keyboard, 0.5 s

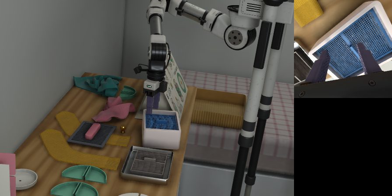R 82 741 1717, 0 100 0, 41 1 91, 52. Base. Camera 870, 3 38 93, 100 -8 0

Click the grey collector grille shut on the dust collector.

> a61 f8 s11 e21
